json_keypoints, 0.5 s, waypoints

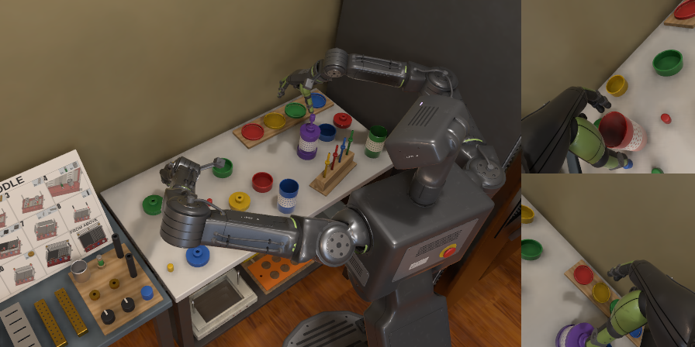R 604 -21 1075, 0 0 -100, 91 42 0, 96, tips 15 -12 123, 24 105 124, 6 106 125, -10 40 66, -21 39 59. L 508 402 953, 0 0 -100, -100 3 0, 78, tips 15 0 125, 24 -92 125, 7 -93 125, -10 -40 66, -21 -39 60. Base. Camera -442 676 2148, 57 -32 -75, -44 -90 5
{"right": {"points": [604.3, -20.4, 1194.6, 551.6, -45.1, 1074.7, 657.0, 3.3, 1074.5], "thumb": [15.1, -12.3, 123.0], "index": [23.7, 105.4, 124.3], "middle": [6.1, 106.3, 125.3], "ring": [-10.1, 39.7, 66.2], "little": [-21.1, 38.7, 59.2]}, "left": {"points": [507.8, 402.2, 1073.0, 459.0, 403.3, 953.0, 556.6, 400.8, 953.1], "thumb": [15.2, -0.1, 124.7], "index": [23.6, -92.3, 125.4], "middle": [6.5, -93.0, 125.5], "ring": [-10.1, -40.0, 66.4], "little": [-21.4, -39.1, 59.9]}, "base": [0.0, 0.0, 0.000]}

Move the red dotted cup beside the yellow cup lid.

{"right": {"points": [604.8, -20.5, 1194.3, 552.0, -45.2, 1074.5, 657.5, 3.2, 1074.2], "thumb": [14.9, -12.0, 123.1], "index": [23.8, 105.4, 124.3], "middle": [5.4, 106.3, 125.3], "ring": [-10.2, 39.9, 65.8], "little": [-20.8, 38.7, 59.3]}, "left": {"points": [508.4, 401.9, 1052.2, 467.8, 402.8, 932.1, 549.3, 400.7, 932.2], "thumb": [15.2, -7.1, 124.7], "index": [23.6, -82.4, 125.4], "middle": [6.5, -83.2, 125.5], "little": [-21.1, -38.7, 59.5]}}
